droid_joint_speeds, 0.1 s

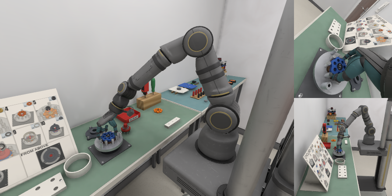R joints -14 19 17 114 44 25 -76, 408 283 69, 0 -1 -100, 37 93 0, 35, tips 14 6 105, 13 71 105, 5 37 58. Torso joints 482. Base. Camera -71 489 453, 67 -63 -39, -69 -73 -1

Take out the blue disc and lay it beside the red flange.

[-0.05, -0.17, -0.08, -0.05, -0.16, 0.19, 0.23, 0.75, 0.000, 0.000, 0.000, 0.000, 0.000, 0.000, 0.000, 0.000, -0.018, 0.000, 0.000, 0.000, 0.00]
